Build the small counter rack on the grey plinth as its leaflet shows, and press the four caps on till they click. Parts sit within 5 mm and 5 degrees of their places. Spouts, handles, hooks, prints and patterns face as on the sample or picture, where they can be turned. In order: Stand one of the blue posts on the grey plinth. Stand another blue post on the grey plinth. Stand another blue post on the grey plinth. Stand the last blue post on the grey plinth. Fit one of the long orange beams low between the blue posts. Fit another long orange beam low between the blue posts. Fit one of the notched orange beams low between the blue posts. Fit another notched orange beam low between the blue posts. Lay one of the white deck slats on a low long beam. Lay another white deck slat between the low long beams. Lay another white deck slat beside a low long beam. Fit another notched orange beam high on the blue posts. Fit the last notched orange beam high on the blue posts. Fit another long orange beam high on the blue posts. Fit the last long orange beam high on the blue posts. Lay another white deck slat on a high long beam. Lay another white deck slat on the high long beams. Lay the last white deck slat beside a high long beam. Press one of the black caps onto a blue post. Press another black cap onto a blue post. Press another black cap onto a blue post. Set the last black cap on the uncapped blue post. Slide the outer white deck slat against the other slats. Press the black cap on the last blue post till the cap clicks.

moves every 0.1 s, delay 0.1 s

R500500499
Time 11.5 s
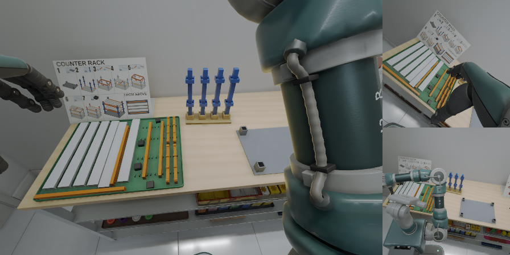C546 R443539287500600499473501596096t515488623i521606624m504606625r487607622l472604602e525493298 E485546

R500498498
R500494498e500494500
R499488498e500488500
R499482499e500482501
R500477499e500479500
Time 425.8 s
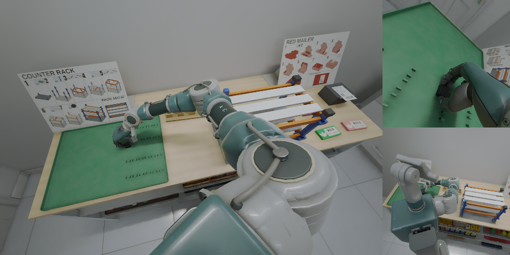C557 R424673336502600500403502475024t515526624i524565626m507566625r490540566l478539559e517588336 E459557

Rt501505499i499498499m500499500
Rt502514496i499493498m499496498r500500497l501500498
Rt502523493i498489497m499492496
Rt502523493i498488497m499491496r500500497l501500497
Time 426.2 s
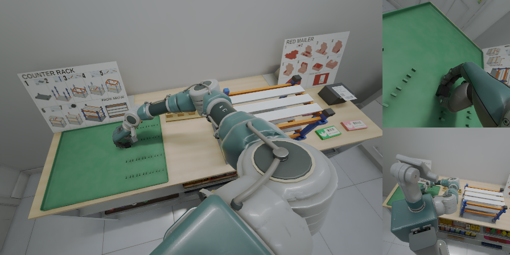C557 R424673336502600500403502475022t515528624i524565625m506565625r490540564l479539558e517588336 E459557

R500499498i498488496m500490496r500500497
R500497498l500500498
R500494498r500500497l500500498
R500487498l500500498
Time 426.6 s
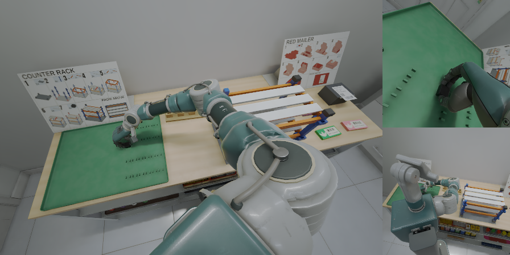C557 R424673336502600500403502475021t515528624i523564625m506565625r491540561l479539555e517587336 E459557

R500481499r500500497l500501498
R500476499e504485507
R501476498r499501498l500501498e504484507
R500483498
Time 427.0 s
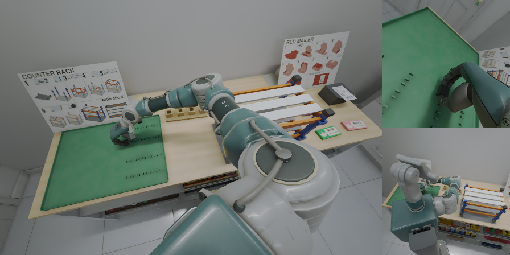C557 R423665336502600500403502475021t515528624i523564625m506565625r491540558l479540553e519583338 E459557

R501493498
Rt502522493r500501499l500501499
hold
R501499499
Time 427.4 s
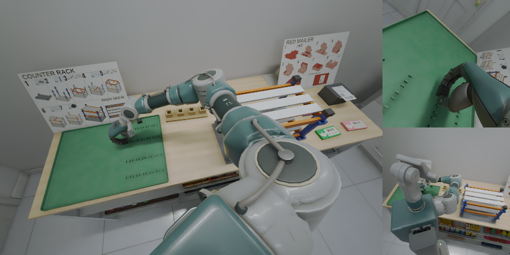C557 R424663336502600500403502475021t515528624i523564625m506565625r490542557l478542551e520581339 E459557

R505496500r500501499
R512492502
R525485505
R537478508
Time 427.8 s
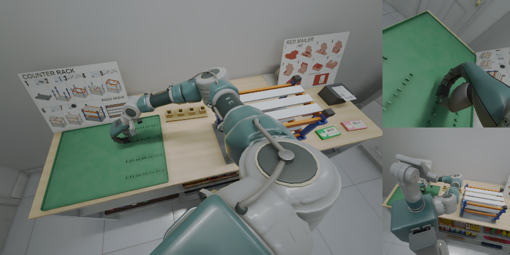C557 R429660338502600500403502475021t515528624i523564625m506565625r490542556l478542551e525579341 E459557

R545473510
R548471511
R549471511e550479501
R550470511e549478498
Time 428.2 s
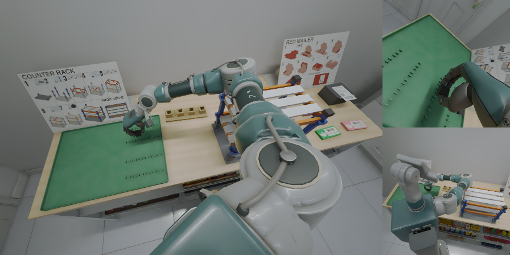C557 R447648343501600500403501476021t515528624i523564625m506565625r490542556l478542551e545571343 E459557

R550470512e548480494
R550470512499501500500e547482490
R550471512
R550471511
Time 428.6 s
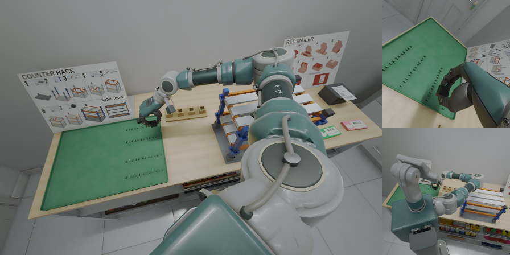C557 R465638347501600500403501476021t515528624i523564625m506565625r490542556l478542551e560564341 E459557

R549470511
R549470511
R549470511
R550470512500501499500
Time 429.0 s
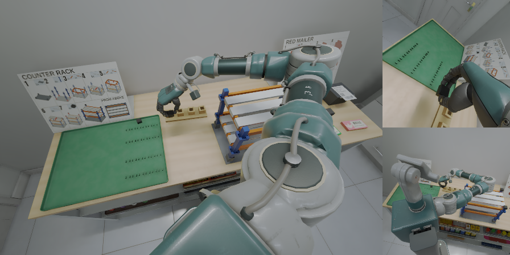C557 R488624353501600499403500477021t515528624i523564625m506565625r490542556l478542551e582556331 E459557

R550470511
R550470511
R549470511499501500500
R549470511
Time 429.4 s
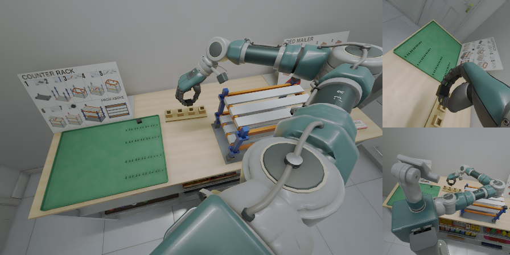C557 R505613358501600499403501477021t515528624i523564625m506565625r490542556l478542551e592552323 E459557

R549471511
R548472510
R543479509e513497484
R538486508500501500500e511501486
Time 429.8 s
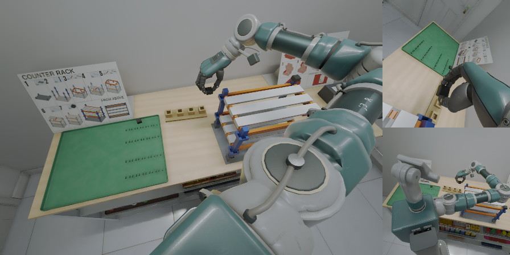C557 R527601363500600498402500478021t515528624i523564625m506565625r490542556l478542551e602548312 E459557

R534493508
R531499506
R521505504
R511509501
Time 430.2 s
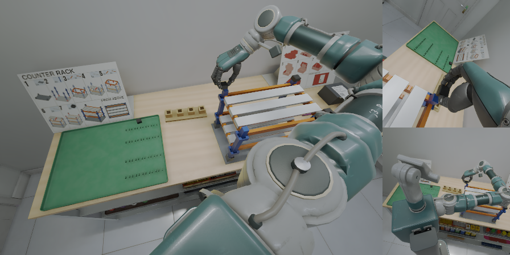C557 R539600367499600498402499479021t515528624i523564625m506565625r490542556l478542551e604548308 E459557

R503507499
R500503499
hold
hold
R500501498
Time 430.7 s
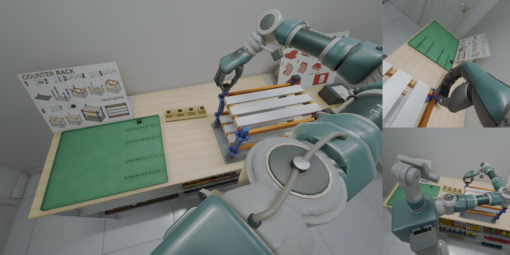C557 R540602367500600498402499479021t515528624i523564625m506565625r490542556l478542551e605548308 E459557

R501503498
R501504498
R500504499
R499505499
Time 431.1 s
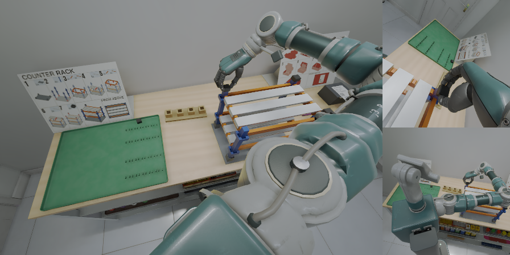C557 R540604367500600498402499479021t515528624i523564625m506565625r490542556l478542551e605548308 E459557

R499505498
R500504498
R500503498
hold
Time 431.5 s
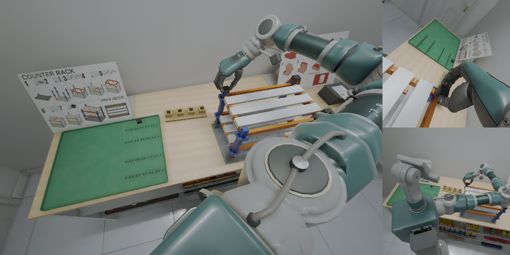C557 R540605367500600498402499479021t515528624i523564625m506565625r490542556l478542551e605548308 E459557

hold
R500501499499500499500
hold
hold
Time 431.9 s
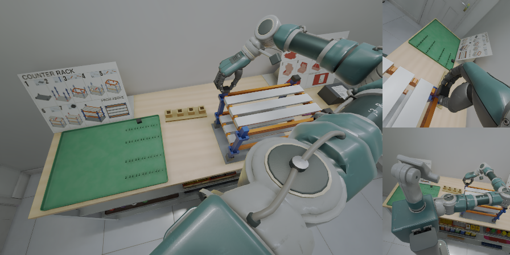C557 R540606367500600497402500479021t514528624i523564625m506565625r490542556l478542551e604548308 E459557

hold
R499505499t502526491i499487496m499488496
R499510499t504535485i498482494m499484493
R499514499t504537483i497481493m499483492r500501500
R500517499
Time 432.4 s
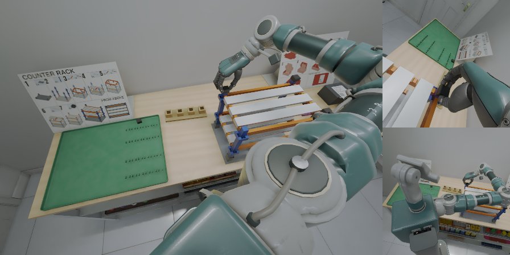C557 R540606367500600498402499479020t514529624i524564625m506565624r490542556l478542551e604548309 E459557

R501517499t506537483i497480493
hold
hold
hold
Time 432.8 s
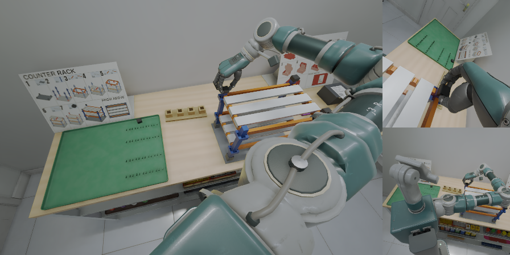C557 R540607368499600498402499480020t514529624i525563625m506564624r490543556l478542551e604548310 E459557

hold
R500510499
R500505499
R500501499
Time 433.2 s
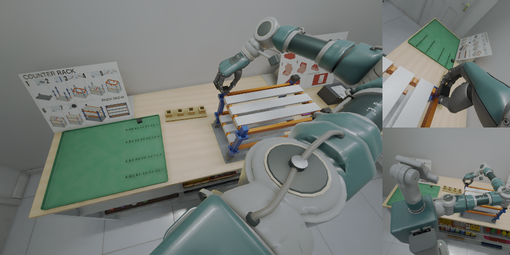C557 R540606368500600498402499480020t514529624i525563625m506564624r490543556l478542551e604548310 E459557

R500499499t504529489i497485495m499487495
R499499498t501510497i499495498m500495498
Rt500499500i500501500m500500499
Rt500499500i500501500m500501500
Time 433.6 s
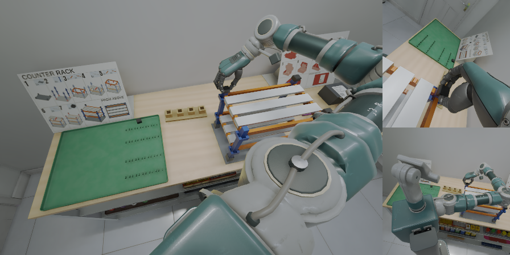C557 R540606367500600497402500479023t514527624i525564625m507565624r490543556l478542551e604548308 E459557

Rt500499500i500502500m500502500
Rt500499500i500502500m500502500
Rt500495500i500507500m500506500r500499501l500499501
Rt500493500i499507500m500507501r500500503l500500503
Rt501495500m500505501r500498506l500499504
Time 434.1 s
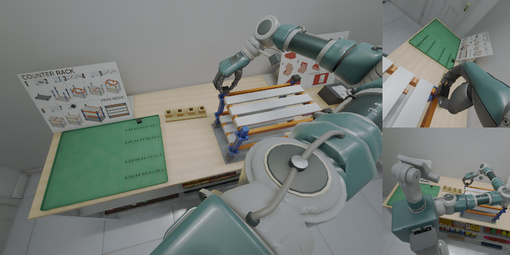C557 R540606367501600497402500479035t514522624i525571625m506572624r490542558l478541552e604548308 E459557

Rm500501501r500499503l501497504
R500498499r500497504l501498504
R500493499r500498503l501499504
R499485498r500499503
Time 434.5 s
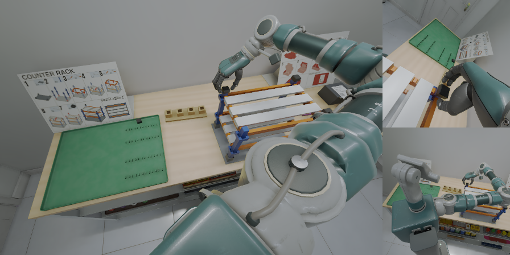C557 R540606367501600497402500479038t515520624i524573625m506573625r490540563l479539557e604548308 E459557

R499473498m500501500
R500465498r500501501
R500469498r500501501
R500479498
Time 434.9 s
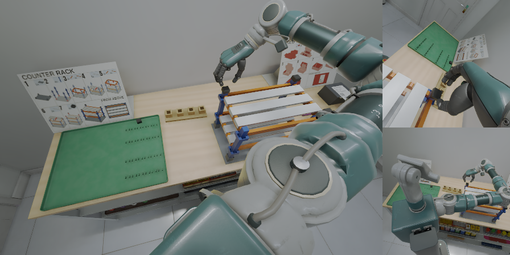C557 R540593367500600497402500479039t515520624i524573625m507574625r490540565l479539559e604548308 E459557

R500489499
hold
R499499498
hold
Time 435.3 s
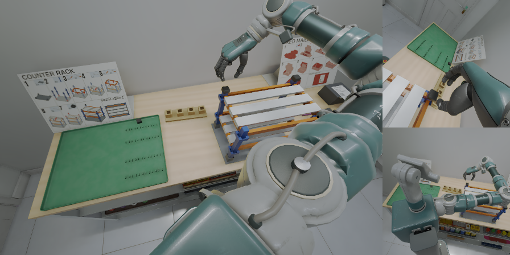C557 R540591367501600497402500479039t515520624i524573625m507574625r490540566l479539559e604548308 E459557

hold
B506501501
B513502502
B517502502
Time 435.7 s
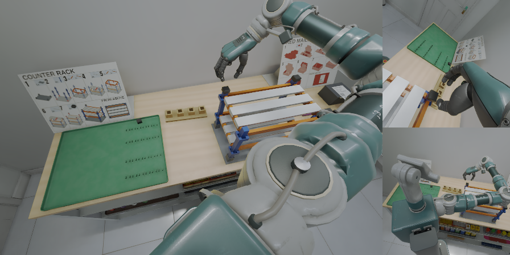C557 R540591367500600497402500479039t515520624i524573625m507574625r490540566l479539559e603548309 E459557

R496501502500500500500
hold
hold
hold
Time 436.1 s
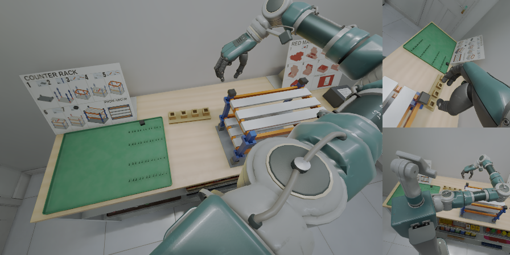C557 R541591367501600497402500479039t515520624i524573625m507574625r490540566l479539559e605548307 E459557

hold
R497500500
hold
hold
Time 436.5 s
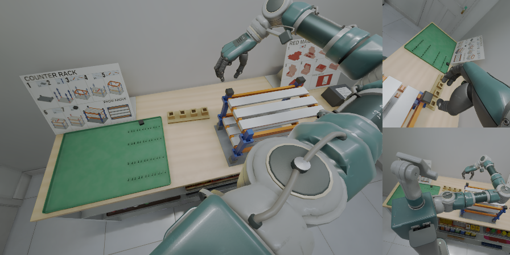C557 R540591367500600497402500479039t515520624i524573625m507574625r490540566l479539559e604548308 E459557

hold
hold
R500499498
hold
Re499506501
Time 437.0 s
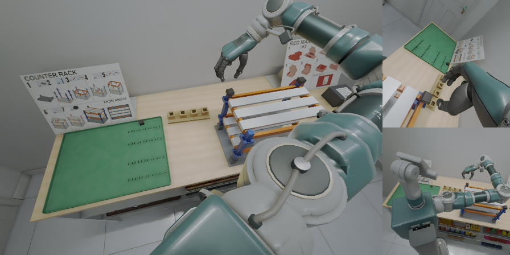C557 R540591367500600497402500479039t515520624i524573625m507574625r490540566l479539559e604548308 E459557

Re499510502
R500498498e499514502
Re499514502
Re498516503
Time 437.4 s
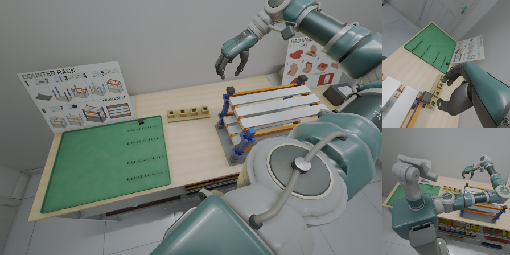C557 R540587367500600497402500479039t515520624i524573625m507574625r490540566l479539559e604549308 E459557

Re498517503
Re498518503
Re497517504
Re497517504
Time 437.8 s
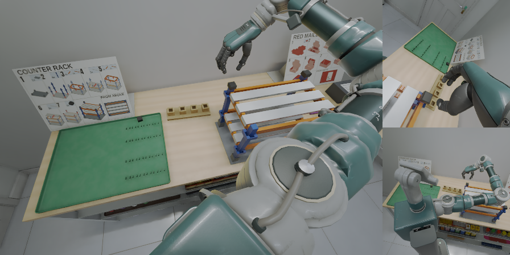C557 R540581367500600497402500479039t515520624i524573625m507574625r490540566l479539559e604549309 E459557

Re497518504
Re497519505
Re496519505
R499499498e496519505
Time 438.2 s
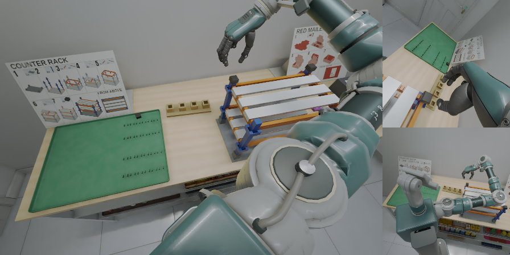C557 R540573367500600497402500479039t515520624i524573625m507574625r490540566l479539559e602550311 E459557

Re496520506
Re495519506
R500499498e495519506
Re495520507
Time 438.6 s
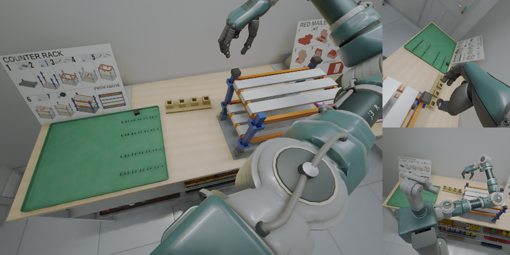C557 R540565367500600498402500479039t515520624i524573625m507574625r490540566l479539559e600549314 E459557

R500500498e494520508
Re495516506
Re496511504
hold
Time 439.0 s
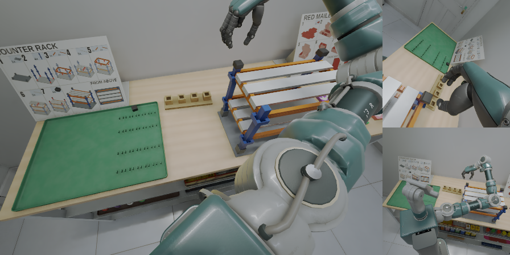C557 R540558367500600498402500479039t515520624i524573625m507574625r490540566l479539559e598549316 E459557

hold
hold
hold
E498499
E483490
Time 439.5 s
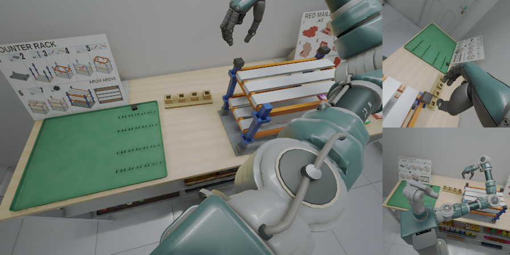C557 R540558367500600498402500479039t515520624i524573625m507574625r490540566l479539559e598548317 E459557

E459476
E441464
E441464
hold
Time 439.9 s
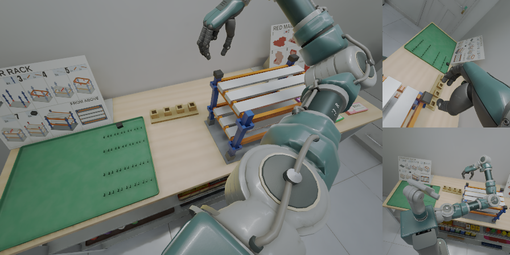C550 R515560369501600498408500461039t515520624i524573625m507574625r490540566l479539559e581550331 E448550

hold
hold
hold
hold
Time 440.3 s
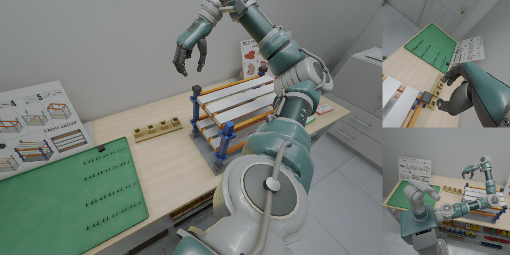C548 R505561369501600498411500455039t515520624i524573625m507574625r490540566l479539559e574551335 E444548

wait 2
R495503500
R488507503500499500500
R476514508500498500500
R466520513500498500500
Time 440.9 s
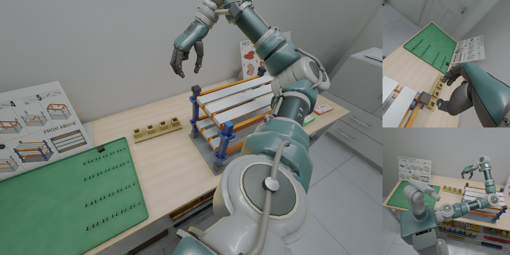C548 R502563370501600498411500454039t515520624i524573625m507574625r490540566l479539559e572551336 E444548

R458525517500497500500
R454528518501497500500
R452529517501497500500
R452528514501497501500
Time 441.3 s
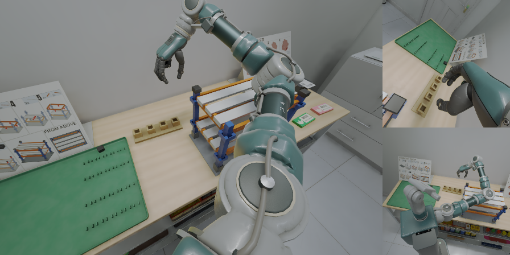C548 R485573377502600498413500451039t515520624i524573625m507574625r490540566l479539559e561552342 E444548

R452528510501497501500
R451529505501497500500
R450529502501497500500
R450529499501497500500
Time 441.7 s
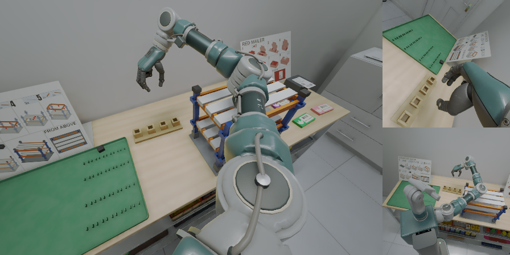C548 R465585382502600498415500447039t515520624i524573625m507574625r490540566l479539559e545555348 E444548

R450528495501497501500
R451528491501497501500
R452528485501497500500
R453528480500497500500
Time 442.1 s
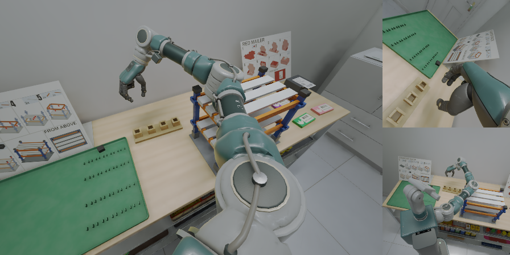C548 R445597380501600499418500443039t515520624i524573625m507574625r490540566l479539559e528560350 E444548

R454528477500497500500e466509496
R456528475501497501500
R458528471501497501500
R461529467
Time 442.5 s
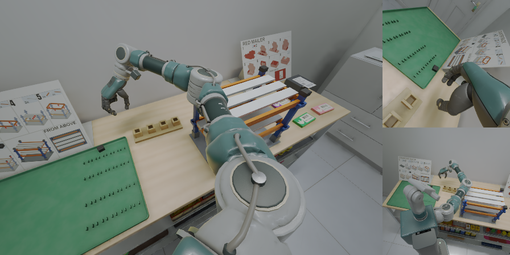C548 R426609371502600499420501439039t515520624i524573625m507574625r490540566l479539559e514563348 E444548

R463528464500497500500
R465528462501497500500
R467532462500497500500
R469529465500497501500e475513489
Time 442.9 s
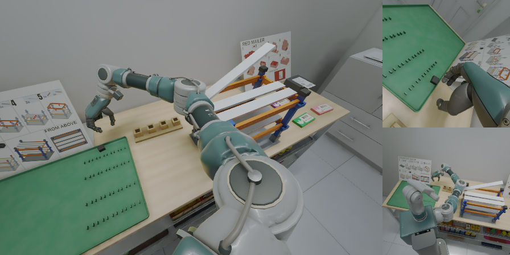C548 R411621357502600500423501436039t515520624i524573625m507574625r490540566l479539559e503569346 E444548

R476528471e477511490
R484526480
R492523490
R497518495500499500500
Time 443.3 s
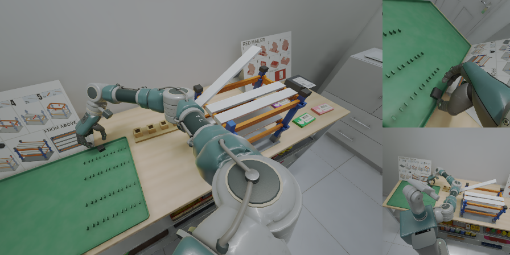C548 R402634347501600499424501434039t515520624i524573625m507574625r490540566l479539559e494576341 E444548

R500509498
hold
hold
hold
